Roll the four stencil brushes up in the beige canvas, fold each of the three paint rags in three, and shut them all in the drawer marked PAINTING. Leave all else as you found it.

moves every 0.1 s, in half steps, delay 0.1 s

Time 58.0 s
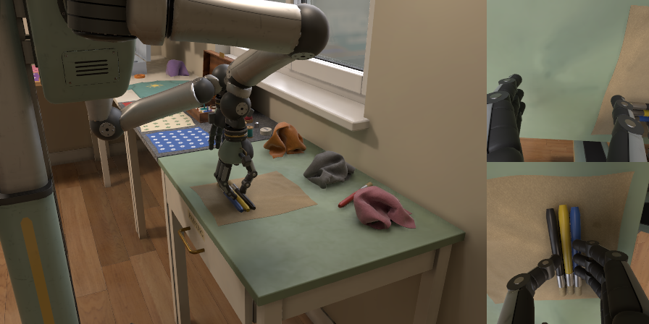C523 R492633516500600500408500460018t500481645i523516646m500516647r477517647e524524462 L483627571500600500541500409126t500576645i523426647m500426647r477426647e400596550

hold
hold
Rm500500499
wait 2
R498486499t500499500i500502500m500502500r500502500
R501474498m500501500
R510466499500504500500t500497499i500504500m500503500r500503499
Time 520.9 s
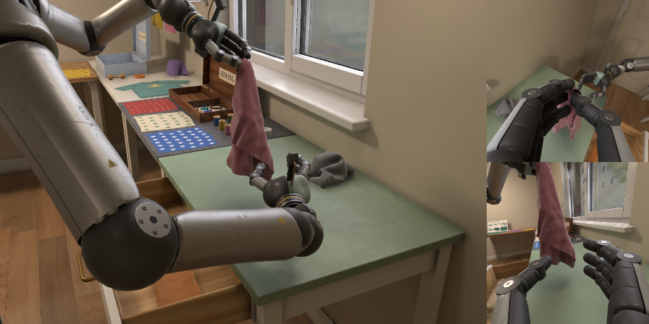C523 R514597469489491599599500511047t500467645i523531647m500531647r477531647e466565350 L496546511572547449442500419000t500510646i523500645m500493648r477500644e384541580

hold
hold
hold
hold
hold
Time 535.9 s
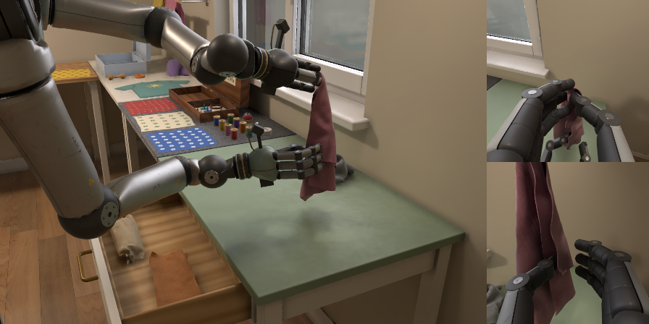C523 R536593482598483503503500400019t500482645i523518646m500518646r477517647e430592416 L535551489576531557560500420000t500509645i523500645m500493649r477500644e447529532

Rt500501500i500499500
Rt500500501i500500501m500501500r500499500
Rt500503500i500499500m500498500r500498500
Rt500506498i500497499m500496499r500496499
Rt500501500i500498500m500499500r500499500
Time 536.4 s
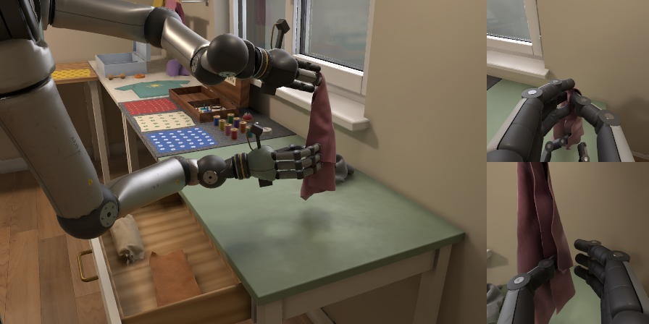C523 R535593482598483503503500400017t500483645i523518647m500518646r477515647e429592416 L535551489576531557560500420000t500509645i523500645m500493649r477500644e447529532

Rt500498500m500498500r500501500
Rt500497501i500499501m500499501
Ri500499500
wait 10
R495498502t500501500i500498500m500498500r500498500
R491498504t500502499m500498499r500499499
R490500506t500501500m500498500r500499500e507498504
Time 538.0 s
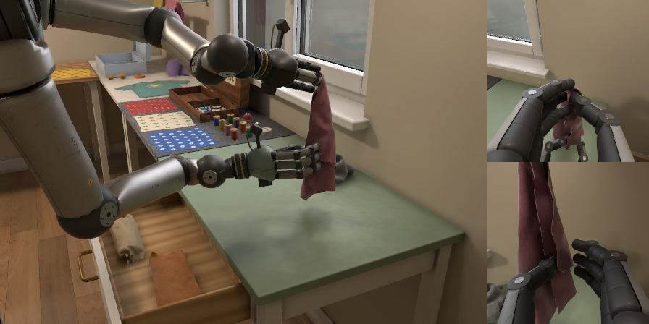C523 R535593482598483503503500400014t500483645i523515647m500515647r477515646e429592416 L535551489576531557560500420000t500509645i523500645m500493649r477500644e447529532

R490500506m500499500e511498501
Rt500503499i500498499m500498499r500499500
Rt500500501i500499500m500499500r500500501
Rt500499500r500501500
Rt500502500i500498500m500498500r500499500
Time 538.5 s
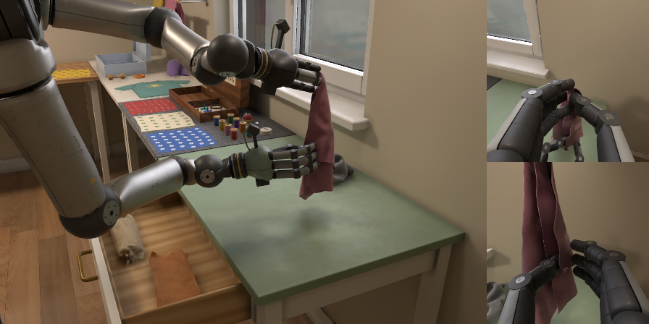C523 R534593483598483503503500400010t500485644i523513646m500513646r477514647e430592417 L535551489576531557560500420000t500509645i523500645m500493649r477500644e447529532

Rt500501500i500499500m500499500r500498500
Rr500499500
hold
Rt500503500i500496500m500496500r500497500
Rt500504500r500495500
Rt500504500i500495500m500496500
Rt500504500i500495500m500495500r500495500
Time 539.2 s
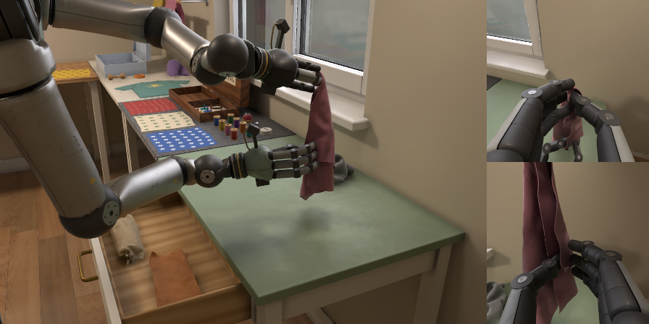C523 R534593483598483503503500400003t500488645i523509646m500509646r477510647e430592417 L535551489576531557560500420000t500509645i523500645m500493649r477500644e447529532

Rt500504500i500495500r500495500
Rt500504500i500495500m500495500r500495500
Rt500505500i500495500m500494500r500495500
Rt500506500i500496500m500493499r500495500
Rt500503499i500499500m500496499r500499500
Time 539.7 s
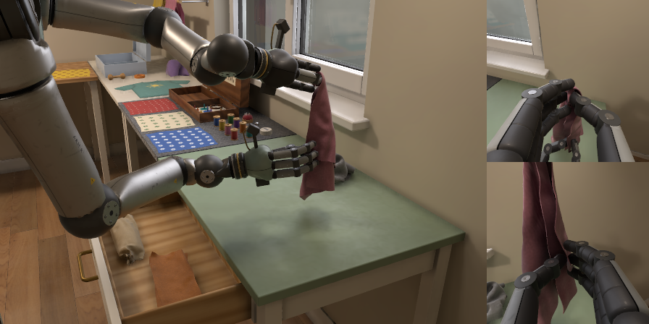C523 R534593483598483503503500400000t500489646i523502647m500507648r477504647e430592417 L535551489576531557560500420000t500509645i523500645m500493649r477500644e447529532

Rt500508497i500497499m500493497r500497499
Rt500512495i500495498m500491496r500496498
Rt500512495
Rm500490496
hold
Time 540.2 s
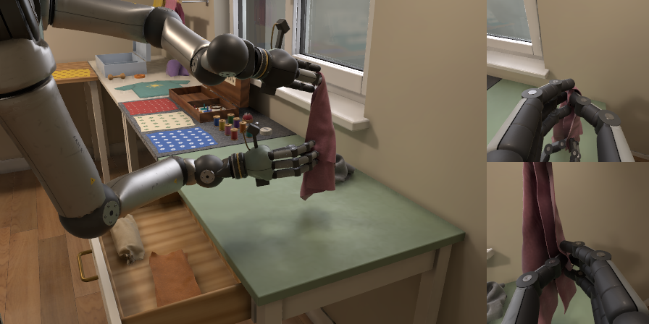C523 R534593483598483503503500400000t500491646i523498645m500508649r477499645e430592417 L535551489576531557560500420000t500509645i523500645m500493649r477500644e447529532

hold
hold
hold
hold
hold
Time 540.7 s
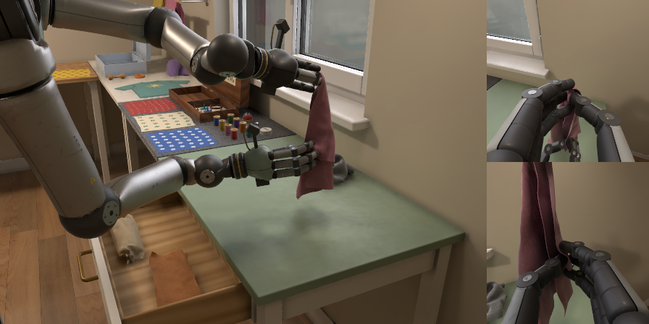C523 R534593483598483503503500400000t500491646i523497645m500508649r477499645e430592417 L535551489576531557560500420000t500509645i523500645m500493649r477500644e447529532

hold
hold
hold
hold
hold
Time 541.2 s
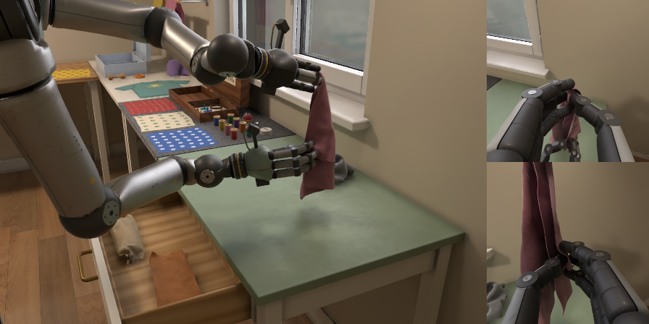C523 R534593483598483503503500400000t500491646i523497645m500508649r477499645e430592417 L535551489576531557560500420000t500509645i523500645m500493649r477500644e447529532

hold
hold
hold
hold
hold
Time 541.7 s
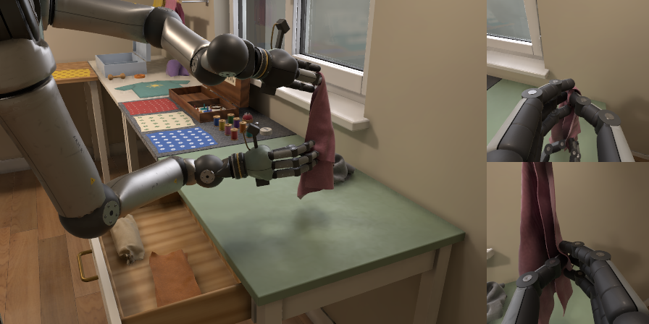C523 R534593483598483503503500400000t500491646i523497645m500508649r477499645e430592417 L535551489576531557560500420000t500509645i523500645m500493649r477500644e447529532

hold
hold
hold
L497498501500502500500
R495496497500494500500 L493498505500506500500
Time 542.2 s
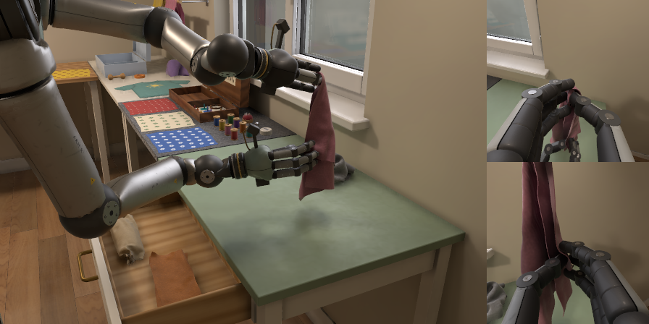C523 R534593483598483503503500400000t500491646i523497645m500508649r477499645e430592417 L535551489576531557560500420000t500509645i523500645m500493649r477500644e447529532

R492492493499488502500 L486498508500510500500
R489490491498482503500 L479498513501518498500
R487486490499476506500 L474498517501522498500
R485486489499474506500 L472498521500524500500
R485486489497472505500 L470498520500524500500
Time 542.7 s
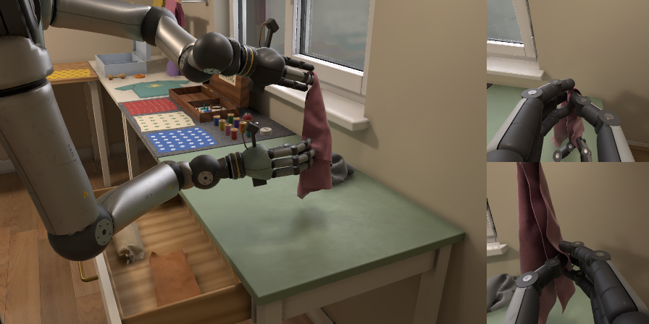C523 R531591482597487518518499402000t500491646i523497645m500508649r477499645e430594404 L530551492584530545547500412000t500509645i523500645m500493649r477500644e442529542

R485486489497472505500 L471498518500526500500
R486486488497472505500e524492417 L473498519498526499500
R485486489498474503500e528486422 L473500519499524497500
R487486490498474503500 L471500518501524498500
R487486490499472506500 L471498518501526498500
